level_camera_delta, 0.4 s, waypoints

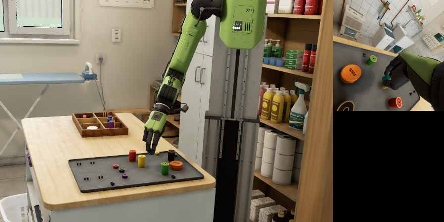R -28 498 1434, -17 99 -1, -28 -6 -96, 12, tips 15 32 124, 24 60 125, 6 59 125, -10 40 61. Base. Camera 574, 1 24 97, 100 -5 0

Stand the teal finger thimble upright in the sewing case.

R393479537489509510488t501507498i499496499m500497499r500501496 B500500500
